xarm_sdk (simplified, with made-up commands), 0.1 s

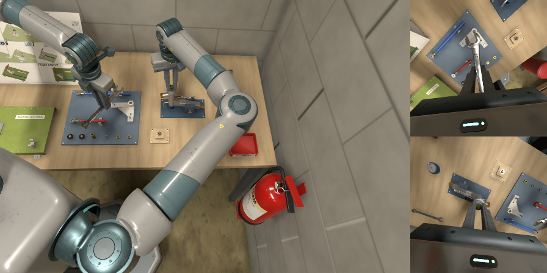R 655 -31 169, 0 0 -100, -72 70 0, 16. L 448 127 182, 0 0 -100, -3 -100 0, 17. Base. Camera 104 -372 993, 45 13 -88, 46 -88 10
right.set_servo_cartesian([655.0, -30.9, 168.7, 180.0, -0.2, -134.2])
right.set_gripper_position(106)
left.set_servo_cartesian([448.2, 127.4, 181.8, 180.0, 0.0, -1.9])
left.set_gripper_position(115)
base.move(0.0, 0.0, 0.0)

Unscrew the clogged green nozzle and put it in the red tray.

right.set_servo_cartesian([655.6, -29.7, 175.6, 180.0, 0.1, -134.5])
right.set_gripper_position(0)
left.set_servo_cartesian([448.4, 127.7, 182.0, 180.0, 0.0, -1.9])
left.set_gripper_position(0)
base.move(-0.1, 0.0, 0.0)
